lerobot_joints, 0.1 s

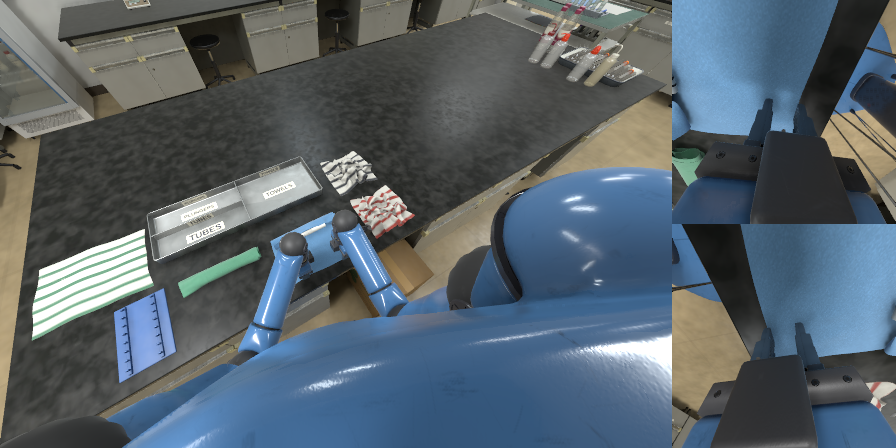R joints -7 -3 107 0 -103 -92, 412 -176 793, 0 0 -100, 99 15 0, 32. L joints -36 5 97 0 -102 -46, 392 -12 793, 0 0 -100, -99 -14 0, 32. Torso joints 680. Base. Head -21 59. Camera 92 -24 1590, 48 -19 -86, -36 -93 0
{"right_j1.pos": -6.7, "right_j2.pos": -3.3, "right_j3.pos": 106.5, "right_j4.pos": 0.1, "right_j5.pos": -103.0, "right_j6.pos": -91.6, "right_grip.pos": 34, "left_j1.pos": -36.2, "left_j2.pos": 5.1, "left_j3.pos": 96.9, "left_j4.pos": -0.2, "left_j5.pos": -102.3, "left_j6.pos": -45.6, "left_grip.pos": 34, "t1.pos": 680.1, "forward.pos": 0.0, "left.pos": 0.0, "turn_left.pos": 0.0, "pan.pos": -21.3, "tilt.pos": 59.0}

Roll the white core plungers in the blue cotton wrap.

{"right_j1.pos": -6.6, "right_j2.pos": -3.1, "right_j3.pos": 106.0, "right_j4.pos": 0.2, "right_j5.pos": -102.9, "right_j6.pos": -91.7, "right_grip.pos": 34, "left_j1.pos": -36.2, "left_j2.pos": 5.2, "left_j3.pos": 96.4, "left_j4.pos": -0.2, "left_j5.pos": -101.9, "left_j6.pos": -45.7, "left_grip.pos": 34, "t1.pos": 679.7, "forward.pos": 0.0, "left.pos": -0.2, "turn_left.pos": 0.0, "pan.pos": -21.3, "tilt.pos": 59.0}
